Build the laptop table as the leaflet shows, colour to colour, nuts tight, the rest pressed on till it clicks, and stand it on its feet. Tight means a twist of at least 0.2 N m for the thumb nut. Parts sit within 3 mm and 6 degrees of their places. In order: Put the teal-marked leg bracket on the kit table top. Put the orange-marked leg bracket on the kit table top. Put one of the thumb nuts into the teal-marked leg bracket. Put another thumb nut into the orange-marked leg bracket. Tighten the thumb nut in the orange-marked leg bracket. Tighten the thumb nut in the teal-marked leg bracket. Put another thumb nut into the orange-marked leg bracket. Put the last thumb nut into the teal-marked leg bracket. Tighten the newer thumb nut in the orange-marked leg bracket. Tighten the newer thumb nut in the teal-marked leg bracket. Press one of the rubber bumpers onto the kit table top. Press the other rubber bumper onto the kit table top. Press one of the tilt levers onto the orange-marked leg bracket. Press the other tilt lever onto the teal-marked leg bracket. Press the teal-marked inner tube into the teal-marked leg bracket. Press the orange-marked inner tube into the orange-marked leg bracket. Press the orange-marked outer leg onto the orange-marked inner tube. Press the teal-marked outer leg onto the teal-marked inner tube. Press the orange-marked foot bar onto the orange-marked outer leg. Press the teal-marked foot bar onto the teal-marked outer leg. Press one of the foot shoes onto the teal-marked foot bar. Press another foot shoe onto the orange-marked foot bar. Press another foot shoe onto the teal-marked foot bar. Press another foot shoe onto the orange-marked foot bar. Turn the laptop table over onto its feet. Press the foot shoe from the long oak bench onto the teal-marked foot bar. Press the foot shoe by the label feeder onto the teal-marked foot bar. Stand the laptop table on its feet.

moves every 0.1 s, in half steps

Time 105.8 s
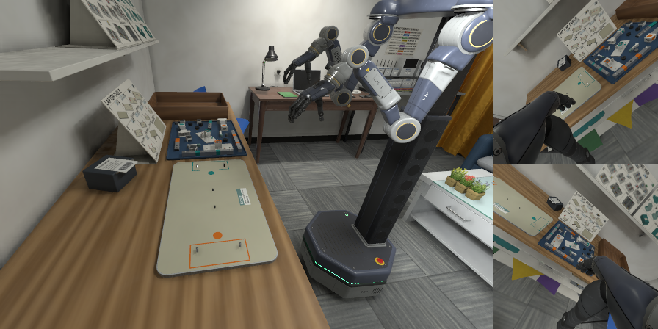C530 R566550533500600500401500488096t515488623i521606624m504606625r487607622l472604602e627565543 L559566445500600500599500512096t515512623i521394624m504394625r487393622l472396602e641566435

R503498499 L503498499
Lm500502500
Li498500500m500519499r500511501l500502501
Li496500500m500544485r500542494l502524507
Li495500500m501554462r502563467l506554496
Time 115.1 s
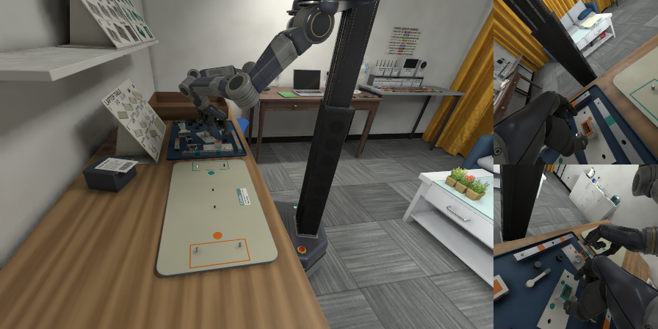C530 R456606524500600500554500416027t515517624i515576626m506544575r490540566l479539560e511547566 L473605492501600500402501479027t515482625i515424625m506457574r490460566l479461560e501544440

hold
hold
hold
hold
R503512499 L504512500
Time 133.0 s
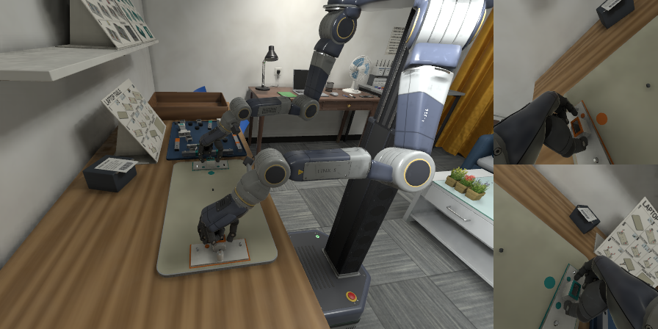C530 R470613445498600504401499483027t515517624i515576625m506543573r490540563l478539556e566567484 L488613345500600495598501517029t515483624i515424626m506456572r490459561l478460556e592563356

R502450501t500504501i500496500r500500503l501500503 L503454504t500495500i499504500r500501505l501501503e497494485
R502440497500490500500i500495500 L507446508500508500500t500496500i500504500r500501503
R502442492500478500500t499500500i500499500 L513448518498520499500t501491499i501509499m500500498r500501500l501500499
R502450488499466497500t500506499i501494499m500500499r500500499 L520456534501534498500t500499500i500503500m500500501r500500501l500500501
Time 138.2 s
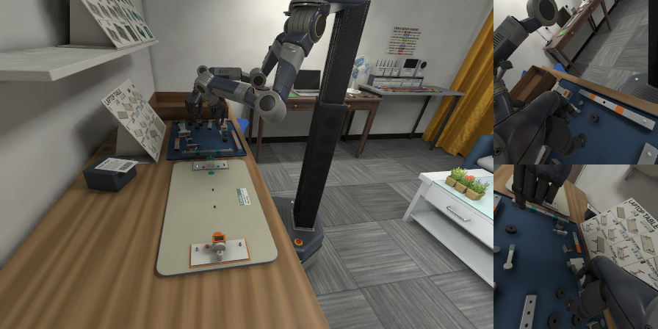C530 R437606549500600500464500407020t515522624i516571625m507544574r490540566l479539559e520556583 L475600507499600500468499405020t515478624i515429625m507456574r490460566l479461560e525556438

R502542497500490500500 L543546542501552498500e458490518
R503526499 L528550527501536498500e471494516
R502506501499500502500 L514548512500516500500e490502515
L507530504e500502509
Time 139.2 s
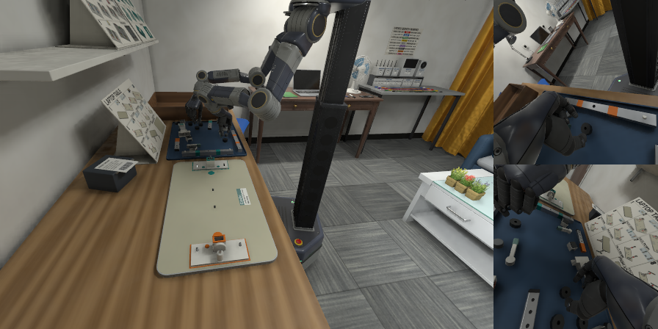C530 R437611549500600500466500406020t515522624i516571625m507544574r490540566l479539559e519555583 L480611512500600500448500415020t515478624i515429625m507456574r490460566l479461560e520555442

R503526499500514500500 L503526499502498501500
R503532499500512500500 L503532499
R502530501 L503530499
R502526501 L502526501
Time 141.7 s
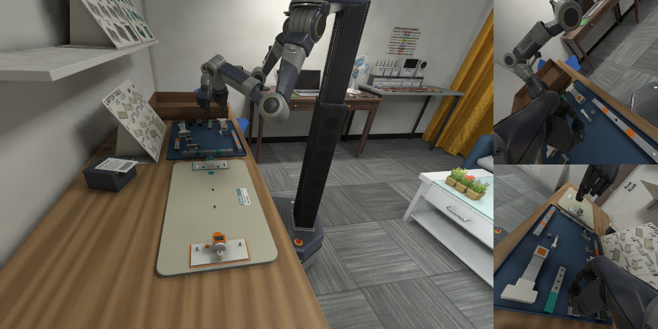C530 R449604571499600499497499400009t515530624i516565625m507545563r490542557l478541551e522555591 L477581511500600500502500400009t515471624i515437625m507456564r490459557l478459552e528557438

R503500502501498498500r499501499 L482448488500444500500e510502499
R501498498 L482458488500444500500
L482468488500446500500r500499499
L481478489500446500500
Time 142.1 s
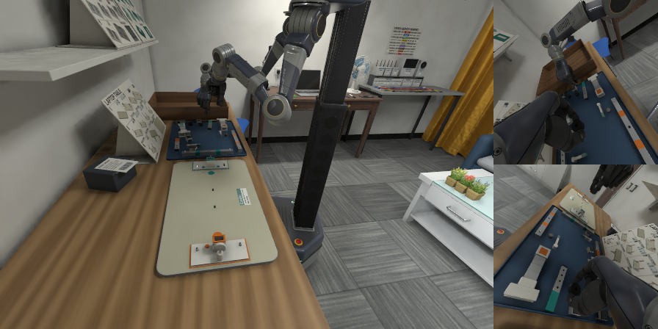C530 R449604571500600500498500400009t515531624i516565625m507545563r490542556l478542551e521555592 L472572508500600500543500410010t515471624i515437625m507455563r490458556l478458551e531558439

L479490488500446500500
L482498488500450500500
L489500491499468502500
hold
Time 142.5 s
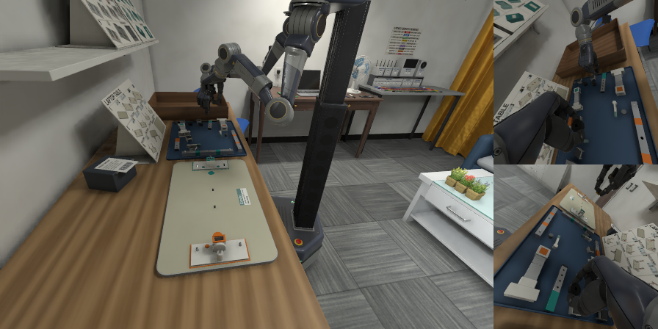C530 R449604571500600500498500400009t515531624i516565625m507545563r490542556l478542551e521555592 L468570505500600500570500429010t515471624i515437625m507455563r490457556l478458551e534561443

hold
hold
B500502501
B500508506
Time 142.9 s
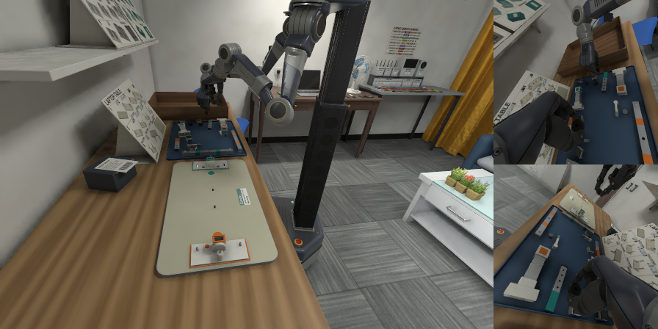C530 R449604571500600500498500400009t515531624i516565625m507545563r490542556l478542551e521555591 L468571505500600500572500430010t515471624i515437625m507455563r490457556l478458551e534561443

B500517512
Rt503515495r500501500 B500526518
B499534524
B499541530
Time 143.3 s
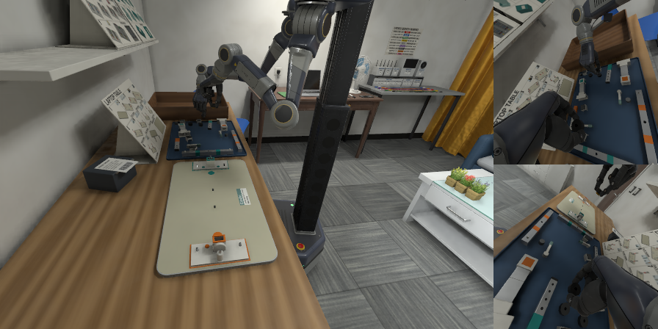C530 R446604557500600499502499400009t515531624i516565625m507545563r490543556l478542551e517555577 L468570493500600499575500433010t515471624i515437625m507455563r490457556l478458551e538561430

B499548534
B498553538
B497557541
B497561544
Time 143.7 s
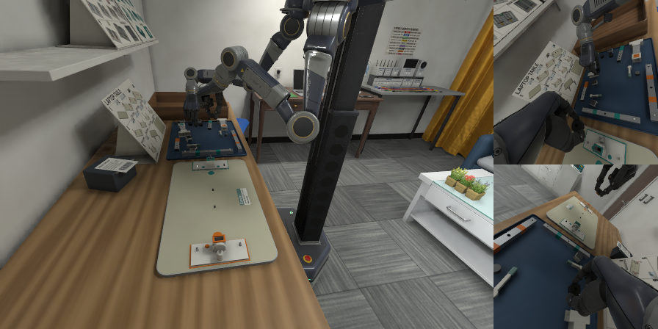C530 R442604514500600500515500401009t516531624i516565625m507545563r490543556l478542551e510555547 L472571453500600499582500443010t515471624i515437625m507455563r490457556l478458551e548561402

B498563546
R504498497 B498564546
B497564546
B497562545
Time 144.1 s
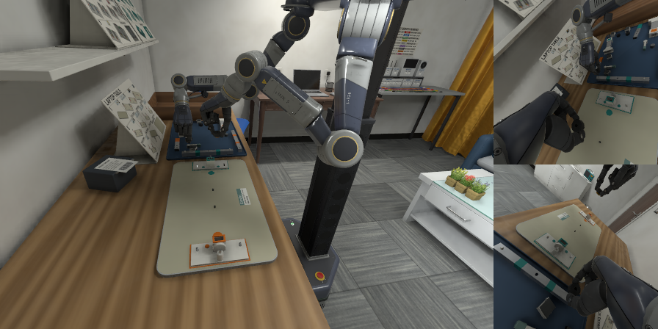C530 R444604466500600500529500404009t516531624i516565625m507545563r490543556l478542551e506555508 L482571409500600500590500456010t515471624i515437625m507455563r490457556l478458551e565561371

B498559543
L504498505500500500500 B498555540
B498551536
B499545532
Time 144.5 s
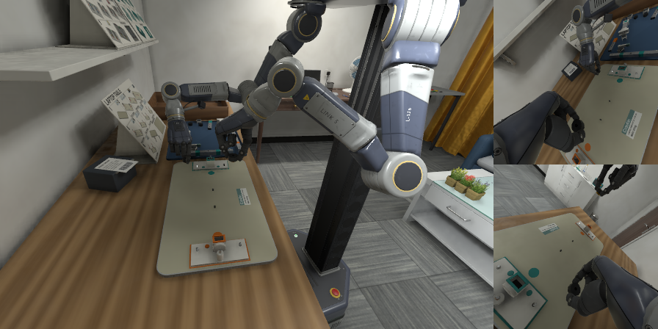C530 R451604424500600500541500409009t516531624i516565625m507545563r490543556l478542551e508555474 L497571373500600500595500468010t515471624i515437625m507455563r490457556l478458551e583561346

B499537527
B499529521
B500522515
B500513510
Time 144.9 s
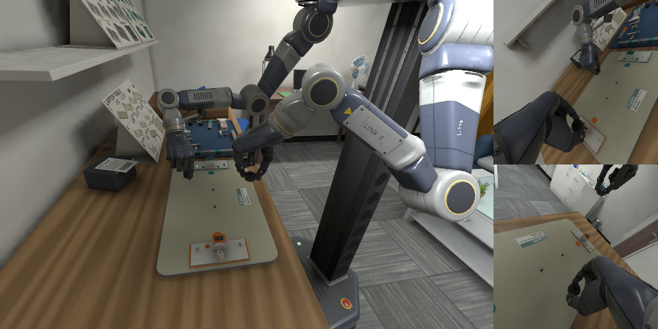C530 R458604402500600500547500412009t516531624i516565625m507545563r490543556l478542551e510555456 L507571354500600500597500474010t515471624i515437625m507455563r490457556l478458551e594561333

hold
hold
hold
hold
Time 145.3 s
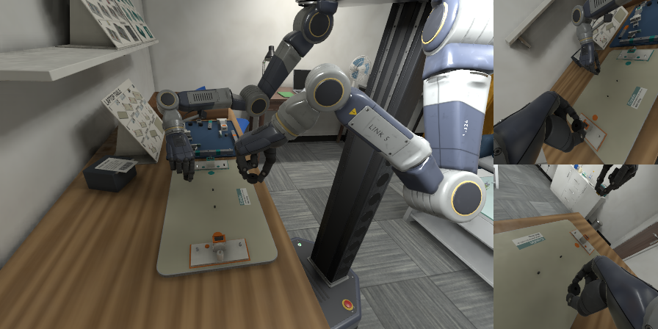C530 R458604401500600500547500412009t516531624i516565625m507545563r490543556l478542551e511555454 L507571354500600500597500475010t515471624i515437625m507455563r490457556l478458551e596561332

hold
R503498506500496500500 L502502497500496500500
R500496553500478500500t501515495i502485495 L496510491500476500500
R498494602500460500500 L491522488500454500500
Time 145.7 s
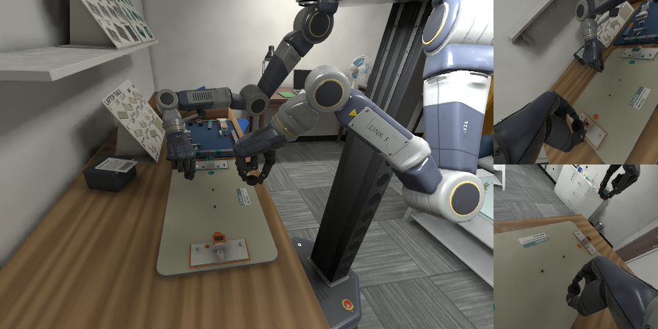C530 R458604405500600500554500416009t516531624i516565625m507545563r490543556l478542551e510554456 L507572352500600500599500483010t515471624i515437625m507455563r490457556l478458551e596562333

R497498624500452500500 L488534489500444500500
R498506627500448500500 L488544489499442502500
R499512621500448500500 L491556488499442502500t503483495i502515496
R501520610501450498500 L493568487500442500500
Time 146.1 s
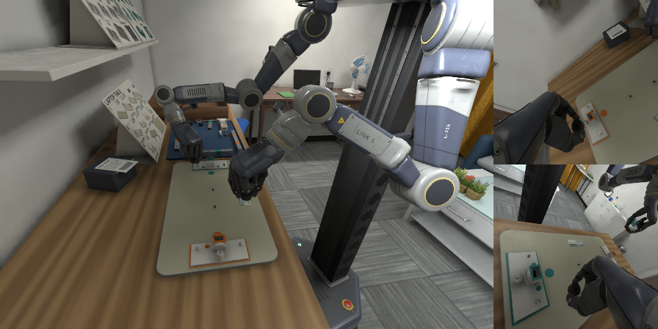C530 R457605432499600499581500442009t516531624i516564625m507545563r490543556l478542551e506551465 L504582349500600500596500527010t515470624i515437625m507455563r490457556l478458551e598567347

R501536576503466499500 L495580488498444499500
R502546538502482501500 L497586494497446501500
R504530514 L499584497499452502500
L501580498499460502500e493500492
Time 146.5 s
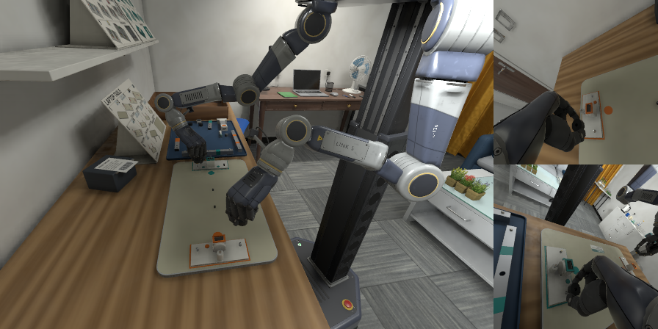C530 R457613443500600499590500457009t516531624i516564625m507545563r490543556l478542551e503549467 L503598348500600500580500559009t516470624i515436626m507455563r490457556l478458551e600568356

L501572498500472500500e493498487
L501560498500486500500e498500499
L503536502e501500503
Lt501485495i503517494e501500498
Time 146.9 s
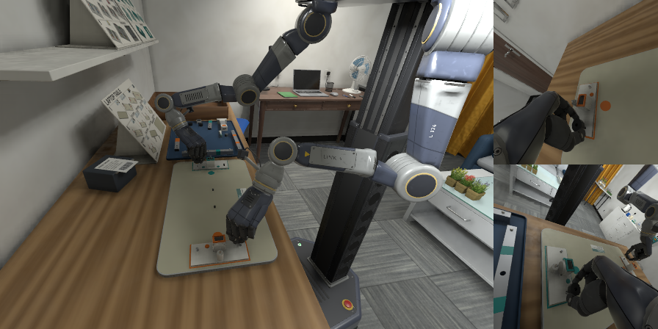C530 R457613443500600500590500457009t516531624i516564625m507545563r490543556l478542551e503549467 L502613348500600500569500572009t516470624i515436626m507455563r490457556l478458551e599568356

hold
hold
hold
hold
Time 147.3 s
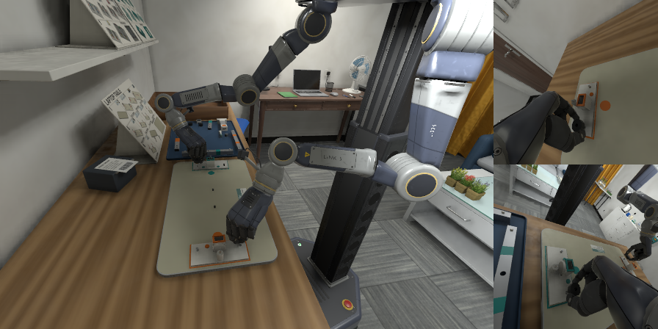C530 R457613443500600500590500457009t516531624i516564625m507545563r490543556l478542551e503549467 L502613348500600500569500572010t516470624i515437625m507455563r490457556l478458551e599568356

L504498497
hold
L503500499
hold
hold
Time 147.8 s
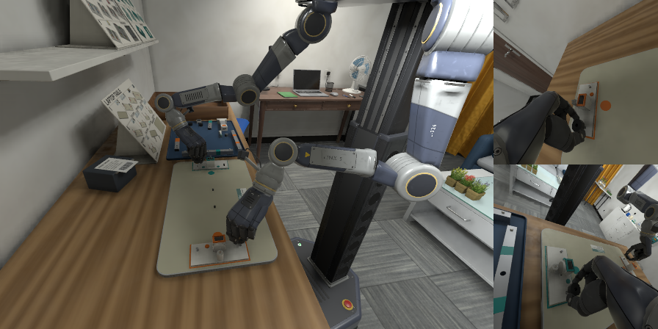C530 R457613443500600500590500457009t516531624i516564625m507545563r490543556l478542551e503549467 L503613347500600500569500572010t516470624i515437625m507455563r490457556l478458551e600568356

R500506500 L500502500497500501500
R499510502499500497500 L500506500495500502500
R500510500 L500508500
R502508501 L502508501
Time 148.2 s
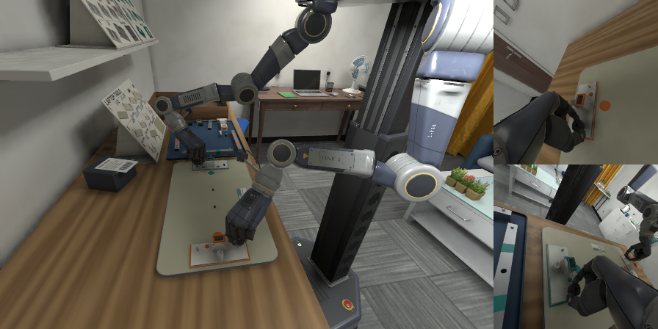C530 R456615443501600499590499457009t516531624i516564625m507545563r490543556l478542551e501547466 L502615347500600497569502572010t516470624i515437625m507455563r490457556l478458551e599568355

R502506501 L504508500
R503504499 L504508500
R503504499 L503506499
R503506499 L503504499t500484495i502515495
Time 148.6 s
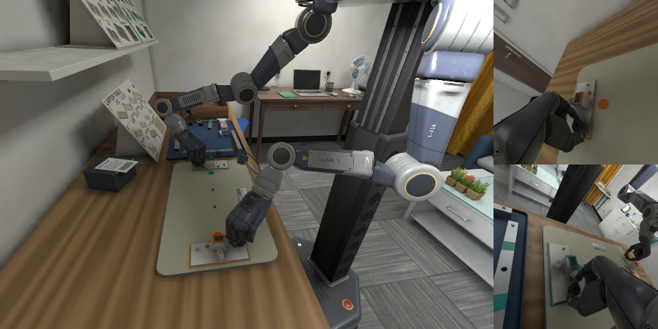C530 R456617444501600499590499457009t516531624i516564625m507545563r490543556l478542551e501547466 L502616348500600498569502572010t516471624i515437625m507455563r490457556l478458551e599568356

L503502499
hold
hold
R503502499500524500500 L505504498501524498500t500486496i502514496
R504502497502550501500 L504502497504550497500t500487496i502513496
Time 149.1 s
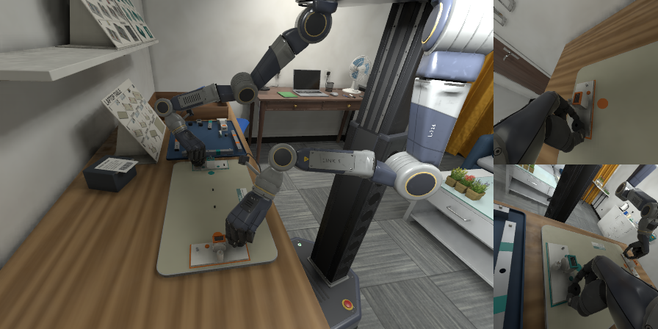C530 R456617444501600499587499450009t516531624i516564625m507545563r490543556l478542551e502548466 L502617348500600498574501567010t516470624i515437625m507455563r490457556l478458551e601568360

R505500498502558501500t500515496 L504500497503558499500i502512496
R505502496502560501500 L504502497502560501500t499489497
R505502496502566501500 L505502496502566501500
R504502497500574500500 L505502496502574501500t499488497i502514496
